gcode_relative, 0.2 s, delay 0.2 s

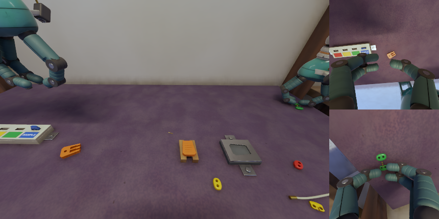R 556 -447 2, 0 5 -100, 46 89 5, 8, tips 0 -14 129, 12 12 131, -12 9 130. L 417 235 133, -1 -1 -100, -17 -98 1, 22, tips 0 20 129, 12 -19 130, -12 -19 130. Base. Head 0 36. Camera 195 0 240, 81 0 -59, 0 -100 0

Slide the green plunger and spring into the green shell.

T1 G91 G1 X-1.4 Y1.4 Z-0.9 A0.0 B0.0 C0.9 S0.0
T2 G91 G1 X0.0 Y0.0 Z0.0 A0.0 B0.0 C0.0 S22.0
